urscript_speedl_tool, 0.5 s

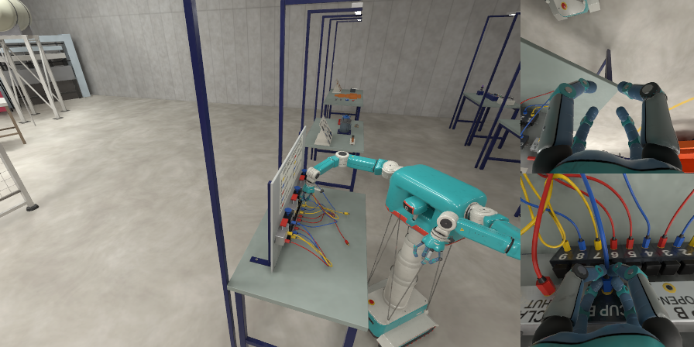R 294 1021 1471, -16 99 5, -91 -12 -41, 11, tips 0 -9 122, 8 0 122, 0 16 122, -17 0 122. L 722 911 829, -21 98 -3, 82 15 -56, 44, tips 0 28 123, 29 0 123, 0 -29 123, -29 0 123. Base. Camera 1230, -1 48 88, 100 2 0

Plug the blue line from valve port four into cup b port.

speedl(in_tool([-0.016, 0.016, 0.002, 0.00, 0.00, 0.00]), a=5) # right
rq_move(255) # right
set_thumb([0.000, 0.000, 0.000]) # right
set_index([0.000, 0.000, 0.000]) # right
set_middle([0.000, 0.000, 0.000]) # right
set_ring([0.000, 0.000, 0.000]) # right
speedl(in_tool([0.001, 0.001, -0.001, 0.00, 0.00, 0.00]), a=5) # left
rq_move(166) # left
set_thumb([0.000, 0.000, 0.000]) # left
set_index([0.000, 0.000, 0.000]) # left
set_middle([0.000, 0.000, 0.000]) # left
set_ring([0.000, 0.000, 0.000]) # left
set_base([0.000, 0.000, 0.000])
